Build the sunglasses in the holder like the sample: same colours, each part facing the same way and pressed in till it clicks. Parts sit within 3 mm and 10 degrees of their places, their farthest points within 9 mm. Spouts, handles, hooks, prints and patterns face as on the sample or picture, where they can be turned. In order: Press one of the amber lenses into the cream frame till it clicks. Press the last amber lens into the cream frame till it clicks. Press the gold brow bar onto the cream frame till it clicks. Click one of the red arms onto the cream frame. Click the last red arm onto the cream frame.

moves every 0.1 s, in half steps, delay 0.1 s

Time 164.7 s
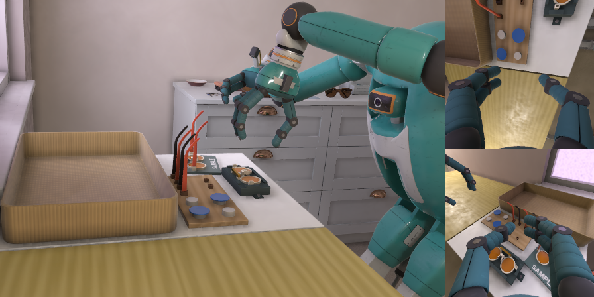C516 R509556559439536429423496564014t500484645i512515646m488515646e559570665 L523562495475597497593525528064t500541645i512460646m488460647e590517445

R478538462494536506500
R478538462494536506500
R481538460494534509500
R483538459495534510500
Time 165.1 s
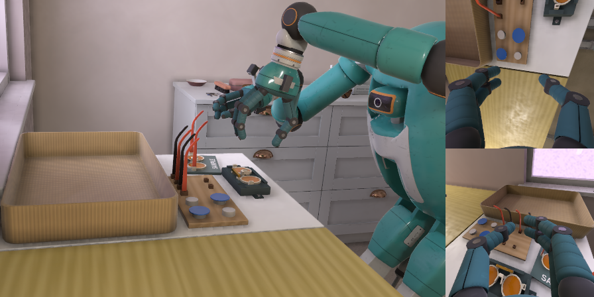C516 R504564551421531446443498582014t500484645i512515646m488515646e562585645 L523562495475597497593525528064t500541645i512460646m488460647e590517445

R483538459495534510500
R481538460494534509500e531526418
R479540464494530509500e526516429
R478542469495526508500e522510441 L500500500
